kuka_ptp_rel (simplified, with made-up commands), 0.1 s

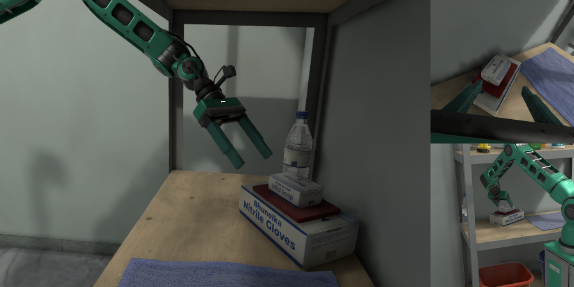R joints 72 51 -4 82 41 16 41, 242 -880 155, -55 -52 -65, -68 73 0, 99. Camera -381 -747 347, 97 -7 -25, -6 -100 4

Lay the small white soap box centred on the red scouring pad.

PTP_REL {A1 0.21, A2 -2.71, A3 0.11, A4 5.41, A5 -2.28, A6 -4.42, A7 -0.84}
